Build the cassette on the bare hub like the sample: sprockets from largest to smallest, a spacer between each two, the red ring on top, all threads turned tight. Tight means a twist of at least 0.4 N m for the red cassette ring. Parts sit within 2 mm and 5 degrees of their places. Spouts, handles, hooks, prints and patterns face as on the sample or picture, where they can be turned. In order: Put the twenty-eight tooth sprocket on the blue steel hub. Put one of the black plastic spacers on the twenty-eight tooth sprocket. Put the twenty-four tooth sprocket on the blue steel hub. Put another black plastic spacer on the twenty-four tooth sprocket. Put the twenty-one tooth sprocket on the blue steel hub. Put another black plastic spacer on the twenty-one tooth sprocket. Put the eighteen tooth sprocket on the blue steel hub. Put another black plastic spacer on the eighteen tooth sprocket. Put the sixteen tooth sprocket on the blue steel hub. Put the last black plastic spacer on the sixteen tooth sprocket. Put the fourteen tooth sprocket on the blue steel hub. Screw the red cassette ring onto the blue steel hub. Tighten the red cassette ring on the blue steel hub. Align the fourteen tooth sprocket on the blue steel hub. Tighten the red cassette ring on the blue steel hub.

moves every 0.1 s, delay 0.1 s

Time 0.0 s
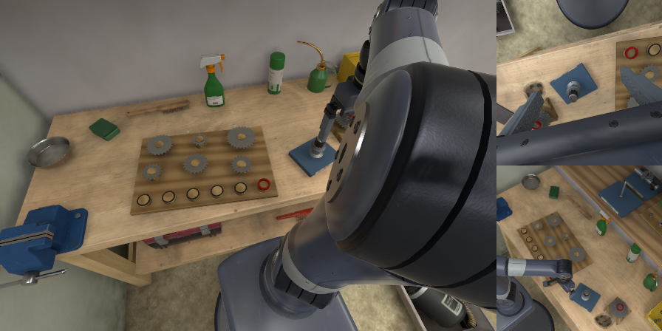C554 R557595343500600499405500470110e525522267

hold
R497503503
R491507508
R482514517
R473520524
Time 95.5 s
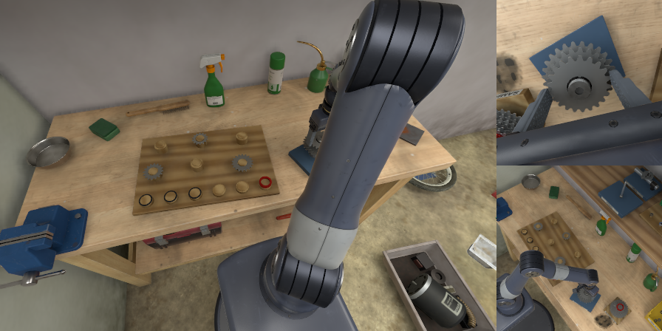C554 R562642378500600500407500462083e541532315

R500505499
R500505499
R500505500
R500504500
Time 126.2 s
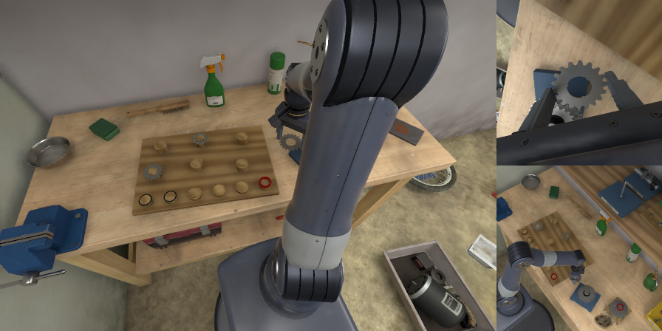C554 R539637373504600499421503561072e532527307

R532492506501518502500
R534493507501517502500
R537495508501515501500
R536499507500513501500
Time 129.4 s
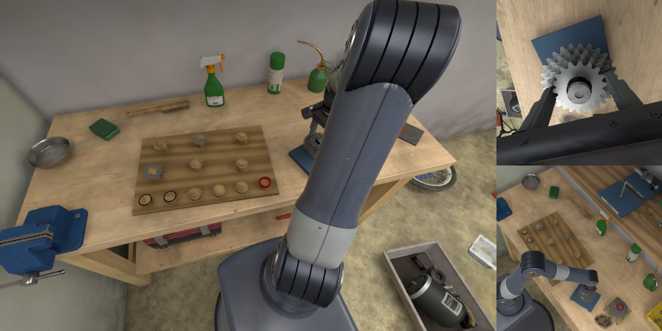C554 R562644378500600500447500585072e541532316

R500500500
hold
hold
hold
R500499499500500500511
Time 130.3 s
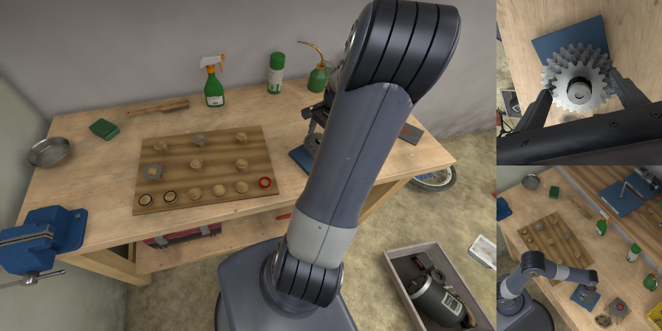C554 R562644378500600500447500585083e542532316

R500486500500497500500
R497478498500495500468
R493474496500493500500
R483479493500490500500
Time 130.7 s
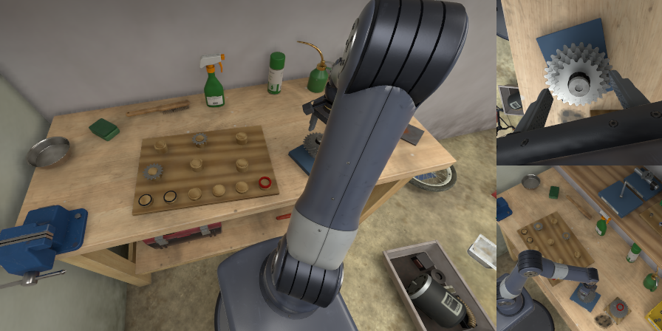C554 R560636378500600500441500581072e540530311

R469490489500487500500
R459500486500484500500
R456504484500482500500
R457505484500481500500
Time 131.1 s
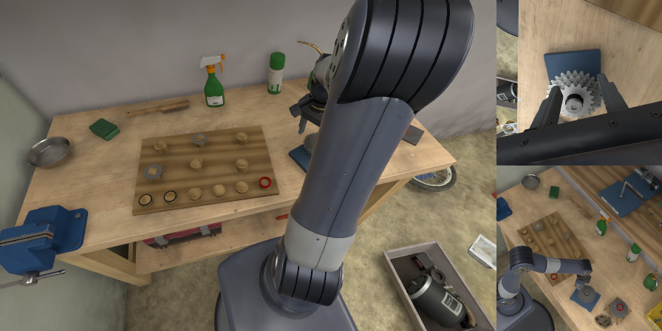C554 R545634372500600500424500565051e533526305

R459505485500481500500
R461504486500482500500
R462504486500482501500
R464504487500481501500
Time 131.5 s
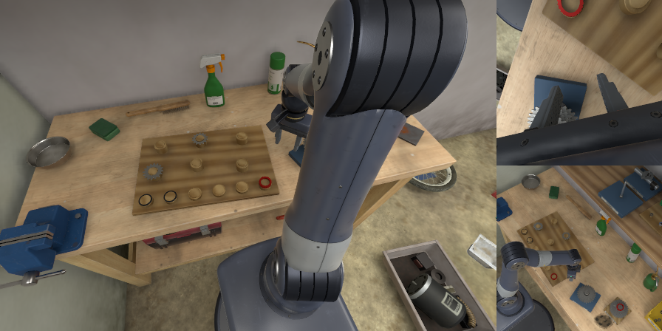C554 R528636366501600500409500542051e528525300

R465504487500481501500
R466504487500481500500
R466503487500481500500
R466504488500482501500
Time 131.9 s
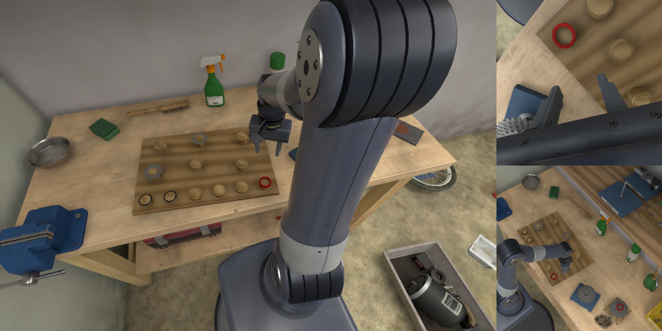C554 R513638361501600500401501514051e524524298

R466504488500482501500
R466504487499481500500
R466503487499481500500
R466503488500482501500
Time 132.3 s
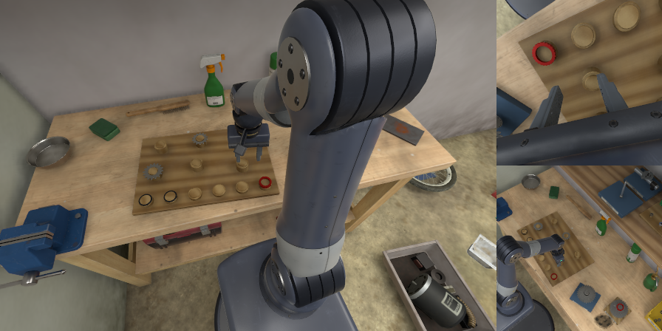C554 R498640356501600500401501486051e520524297

R466504488500482501500
R465504487500481500500
R464504487500481500500
R463504486500481501500
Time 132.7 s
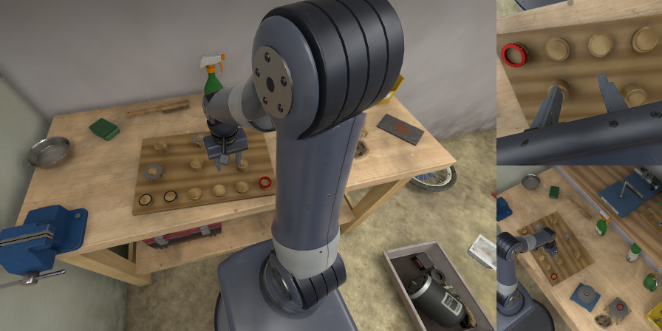C555 R480643347501600500409501458051e513526295

R462504486500481501500
R460504485500481501500
R459505485500482500500
R456505484500482500500
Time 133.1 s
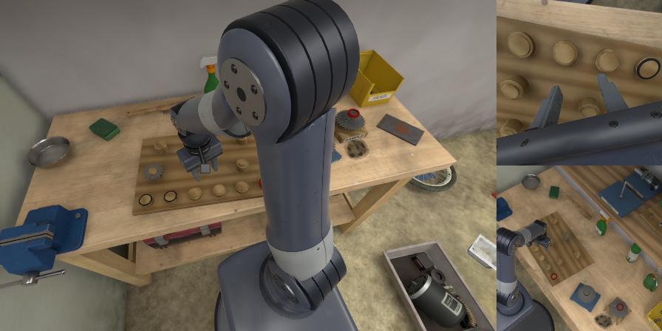C555 R463645341501600501425501434051e505528296

R452505482499482501500
R452507482499484501500
R456512484500487501500
R467516488500491501500
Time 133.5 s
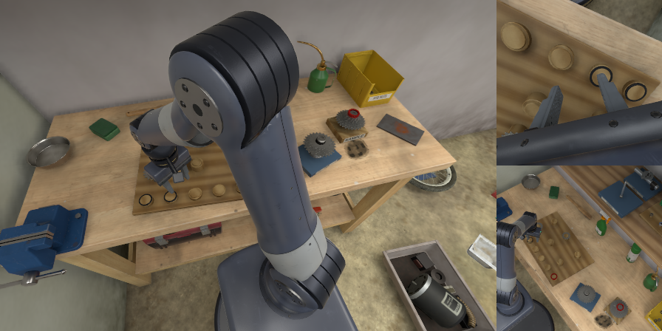C555 R442649333501600500442500418051e493533297

R482518493
R494514497
R499506499
R501501500
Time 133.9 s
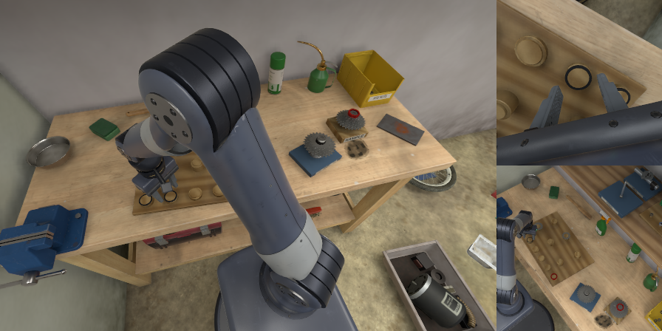C555 R437654331500600500445500416051e488536299

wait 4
R502499500
hold
R502499500
hold
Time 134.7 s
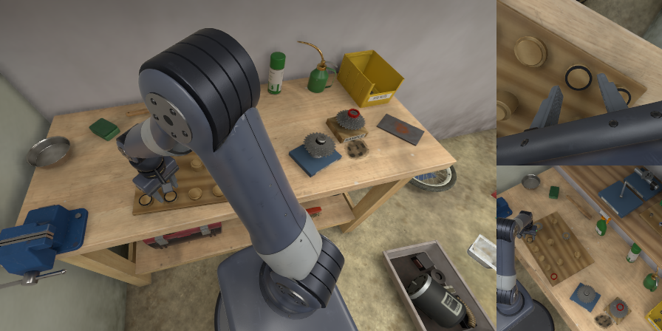C555 R438654332500600500445500416051e488536299

hold
R502505500
R502510500
R502513500
R502512499
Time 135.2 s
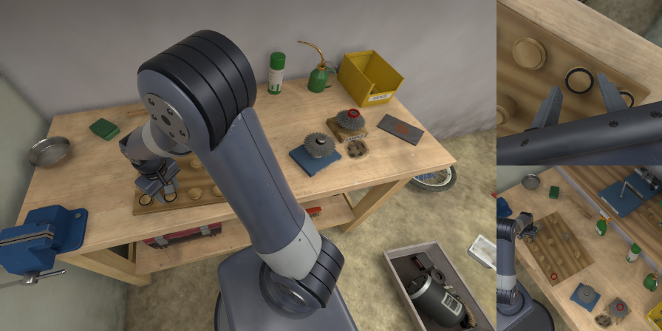C555 R438658332500600500445500416051e486537300

R502507499
hold
hold
R501499500500500500483
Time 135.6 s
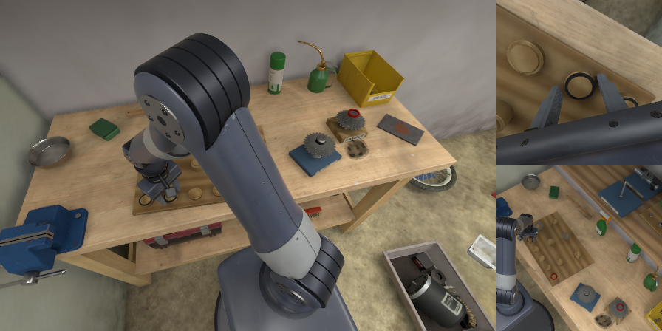C555 R438660331500600500445500416051e485538301

hold
hold
R501500500
hold
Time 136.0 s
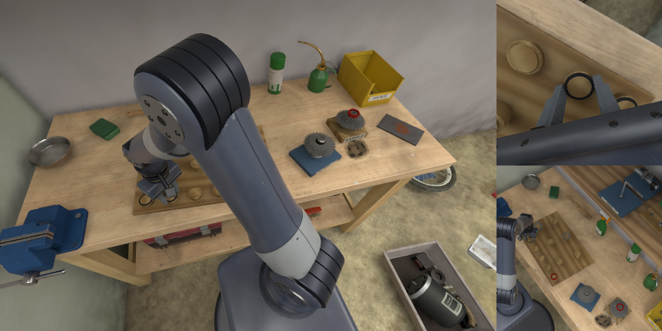C555 R438660331500600500445500416039e485538301

R501500500500500500494
hold
hold
hold
R501499501
hold
hold
hold
hold
R501499501499500501500
hold
hold
hold
hold
R501499500499500501500
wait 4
R501499501498500501500
hold
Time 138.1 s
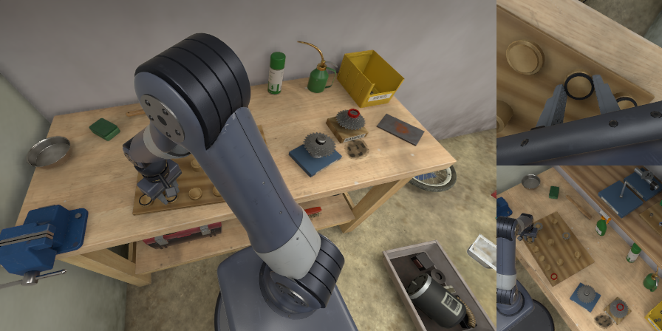C555 R438660331500600499445499416039e485538301

hold
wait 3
R501499500498500502500
hold
hold
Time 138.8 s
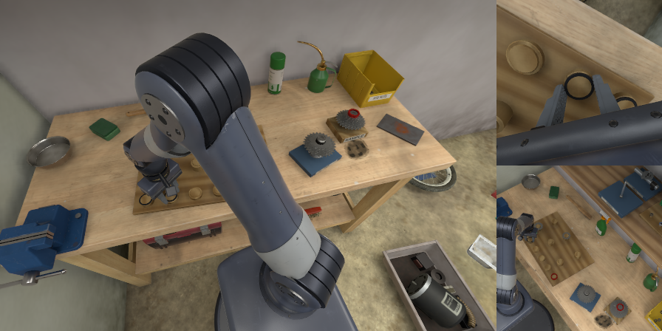C555 R438660332499600498445498417039e485538301

hold
hold
hold
R501499500498500502500
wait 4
R501499500497500502500
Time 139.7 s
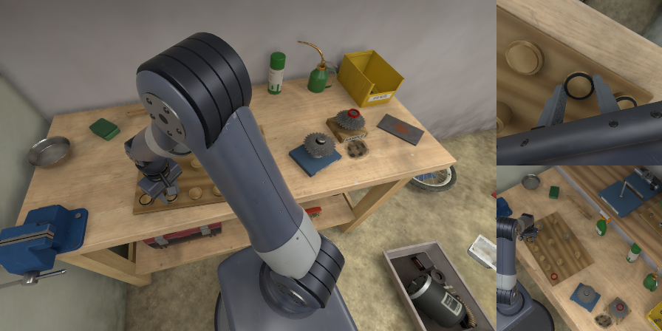C555 R438660332499600498445497417039e486538301

hold
hold
hold
hold
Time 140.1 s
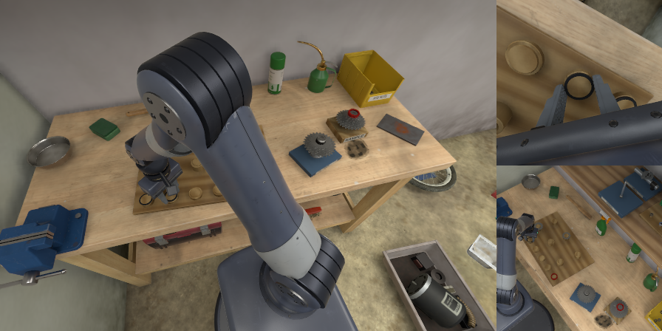C555 R438660332498600497445497417039e486538302

hold
hold
R501498500497500502500
hold
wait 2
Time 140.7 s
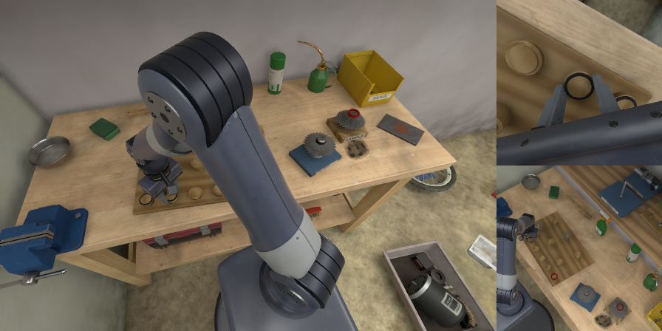C555 R438660332498600496445496417039e486538302

hold
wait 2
R500498500497499502500
hold
hold
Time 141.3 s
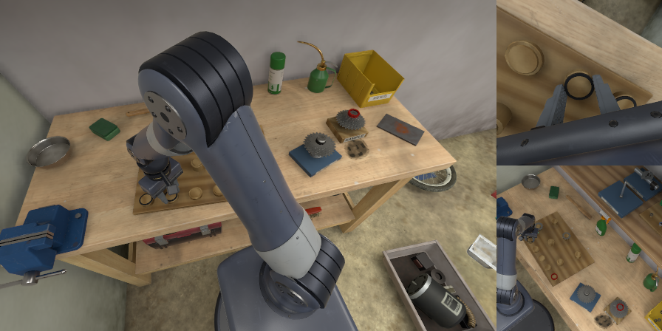C555 R438660332498600496445495417039e486538302

hold
hold
R501498499
R501497499
R501496499498499502500
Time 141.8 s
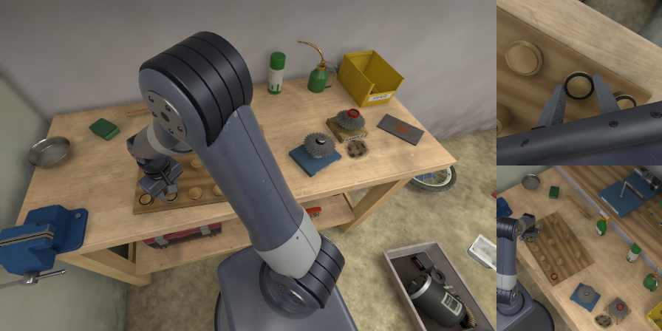C555 R438660332497600495445494417039e486538302

R500496499
hold
R500497499
hold
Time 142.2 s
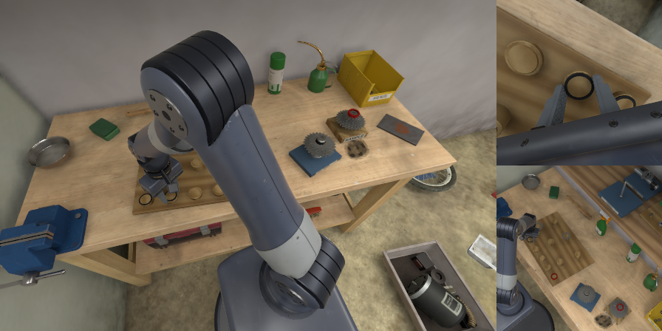C555 R438659331497600493445492417039e486538302

hold
R501498500501500500500
hold
R502498500
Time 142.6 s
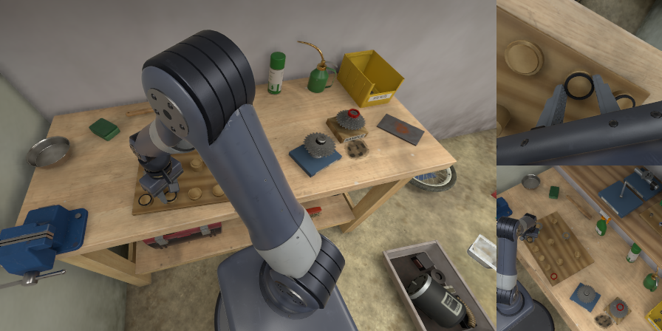C555 R438659331495600492445491417039e486538302

hold
hold
R501500500499500501500
hold
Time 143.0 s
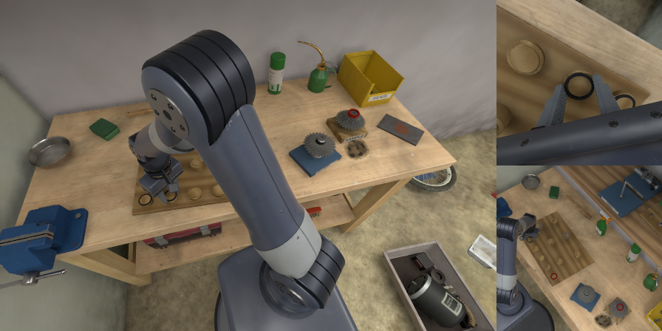C555 R438659331496600493445492417039e487538302

hold
hold
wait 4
R501499499499500501500
hold
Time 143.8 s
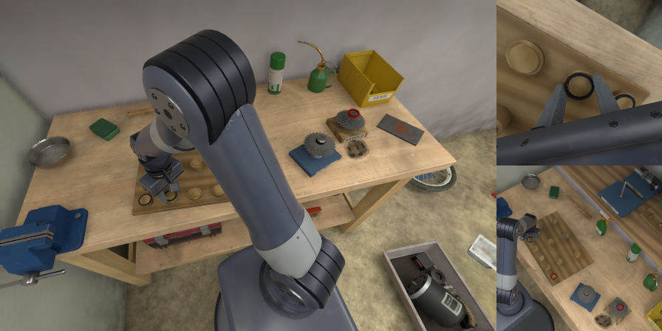C555 R438659331494600492445490417039e487538303

hold
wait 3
R501499500499500500500
hold
hold
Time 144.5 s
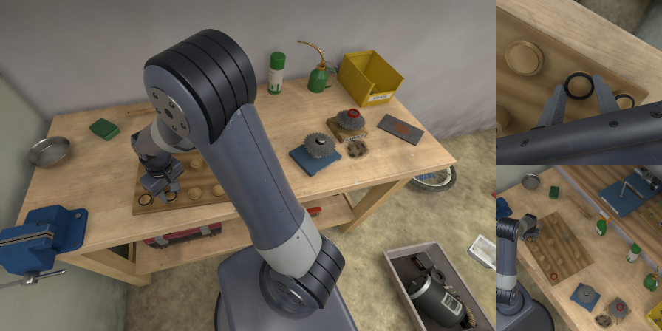C555 R438659331494599491445489417039e487538303

R501500500500500501500
hold
R502498500
R501496500
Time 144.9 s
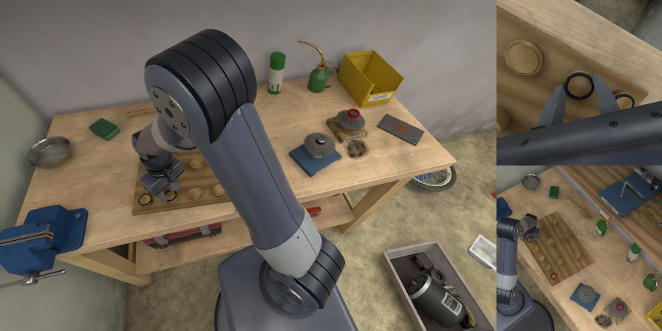C555 R438659331494599491445489417039e487537303

hold
hold
hold
R501491499500501500500
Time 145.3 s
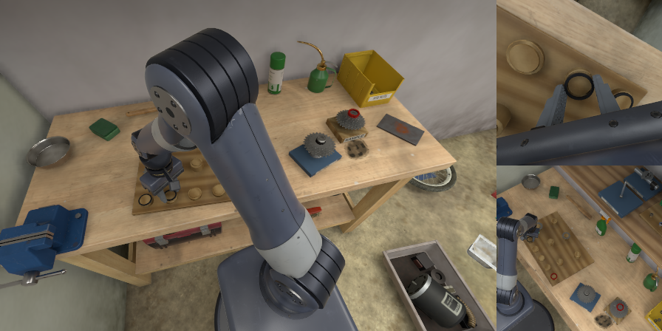C555 R438658332493599491445489417039e487537303

R502481500
R507474501500502500500
R514473504500504499500
R527480509500505499500
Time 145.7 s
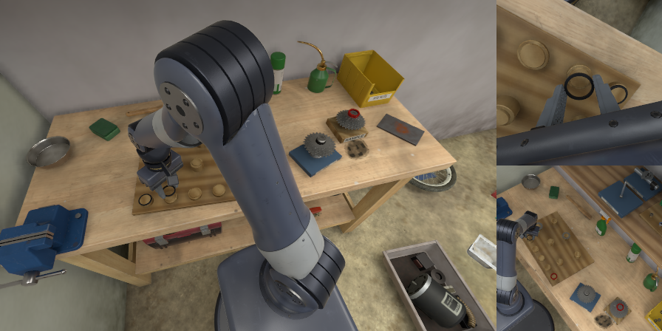C555 R441649332494599491442489419039e493533299

R540488514500506499500
R548492517501507499500
R551493518501508499500
R552494518501509498500
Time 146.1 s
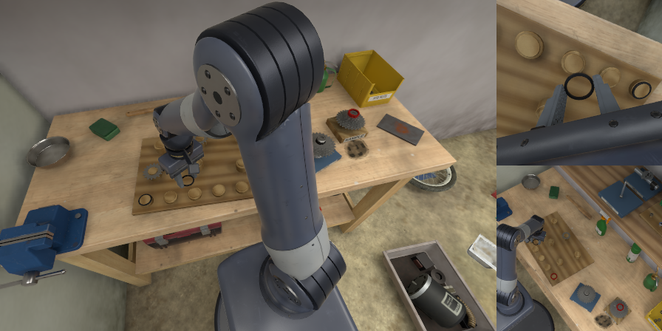C555 R459645339494599492434490425039e505529298

R551494518501510498500
R551494518501510498500
R553494519501511498500
R552494519501511498500
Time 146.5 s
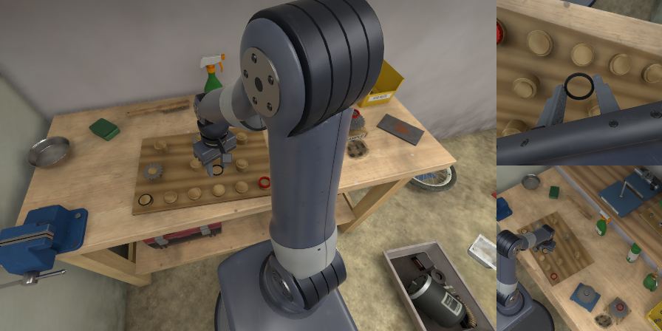C555 R481642347495600494423492436039e514526296

R551494518501511498500
R552493519501511498500
R552494519501511498500
R552494519501511498500
